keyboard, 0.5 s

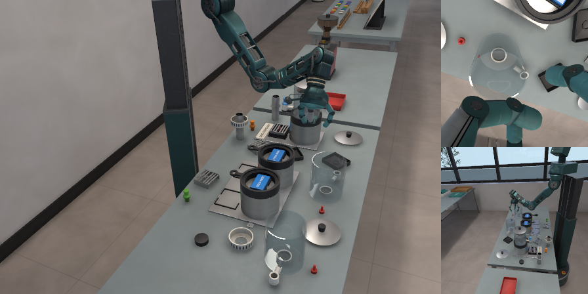R 301 696 1217, 6 99 11, 46 -13 88, 54, tips 0 19 127, 38 22 152, -38 22 152. Base. Camera 1008, -3 54 84, 100 5 0

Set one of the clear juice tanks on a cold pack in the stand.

> d1 f17 x1 thumb 0 0 -3
